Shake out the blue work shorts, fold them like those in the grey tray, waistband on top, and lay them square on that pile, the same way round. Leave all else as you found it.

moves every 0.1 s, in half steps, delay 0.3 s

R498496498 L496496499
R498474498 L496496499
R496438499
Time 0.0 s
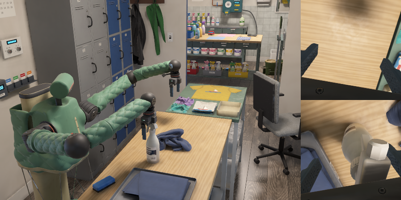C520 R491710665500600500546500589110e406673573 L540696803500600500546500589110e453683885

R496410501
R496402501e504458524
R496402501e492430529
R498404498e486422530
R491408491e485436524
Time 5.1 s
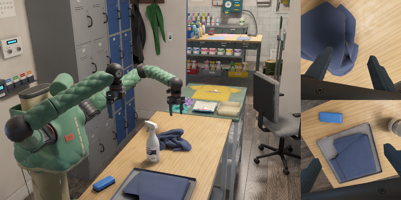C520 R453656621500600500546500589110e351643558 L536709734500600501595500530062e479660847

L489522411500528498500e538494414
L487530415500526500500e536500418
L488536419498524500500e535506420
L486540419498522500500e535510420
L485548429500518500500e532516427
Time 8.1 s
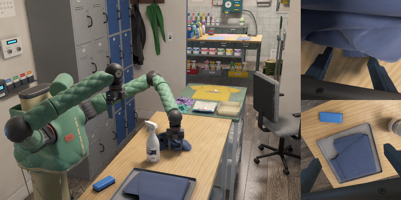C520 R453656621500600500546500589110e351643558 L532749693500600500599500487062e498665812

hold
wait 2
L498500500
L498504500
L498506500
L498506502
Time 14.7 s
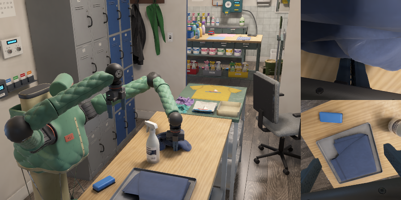C520 R453656621500600500546500589110e351643558 L532753694500600501599500487004e499668812

L496432499e493478493
L495426497500500498500e493476491
L498430498e495482491
L500428502500496500500e495480491
L501432510500492500500e493482497
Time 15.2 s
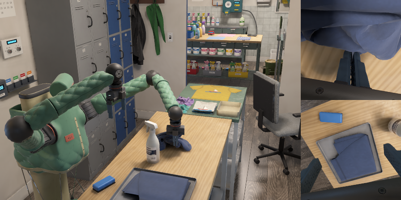C520 R453656621500600500546500589110e351643558 L532741693500600500599500487004e497664814

L504430516500488500500e492482501
L507434519500486500500e490482501
L507434519500484500500e490482501
L507432521500482500500e490482501
L507432521500482500500e492482501
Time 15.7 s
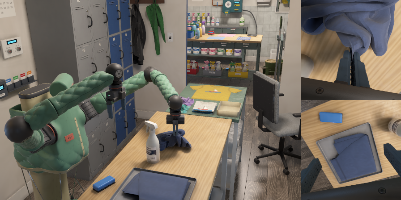C520 R453656621500600500546500589110e351643558 L532724695500600500600500492004e494657816

L507434521500482500500e492482499
L507434521500482500500e492482497
L507434521502484500500e491484495
L505434521502484500500e491482495
L507432521500482500500e491482495
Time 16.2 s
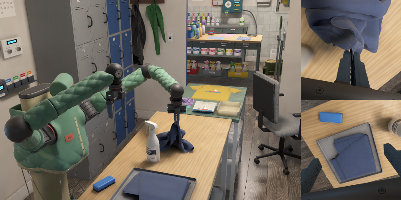C520 R453656621500600500546500589110e351643558 L535708700500600499600500507004e490652819

L507436523500480500500e492482497
L510436527500478500500e490484499
L511438531502476500500e490484498
L511438531502474500500e490484498
L511436531500474500500e490482498
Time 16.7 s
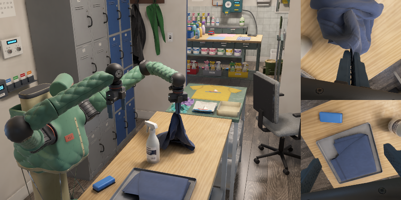C520 R453656621500600500546500589110e351643558 L537692706500600499597500523004e485646822

L510440529500476500500
L511440531500476500500
L511438531502474500500
L511438531502474500500e489480492
L510440529500474500500e490478487
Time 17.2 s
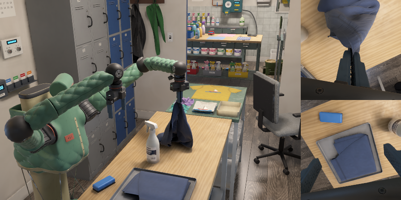C520 R453656621500600500546500589110e351643558 L541677713500600499590501544004e481641825

L511438531500476500500e490482489
L510440529500476498500e494484487
L505460519502484498500
hold
hold
